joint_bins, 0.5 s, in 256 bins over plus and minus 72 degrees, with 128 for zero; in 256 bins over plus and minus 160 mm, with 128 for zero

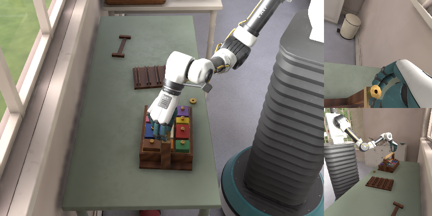R joints 27 19 88 18 -78 1, 569 -357 182, 0 0 -100, 100 -3 0, 21, tips 14 29 124, 24 66 125, 6 65 126, -10 40 59, -21 40 54. Torso joints 427. Base. Camera 1230 3 1030, -62 -35 -70, -49 87 0

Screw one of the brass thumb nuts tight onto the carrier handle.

143 105 97 55 109 224 17 129 129 128 128 128 128 128 128 128 128 129 126 127 130 125 128 128 128 128
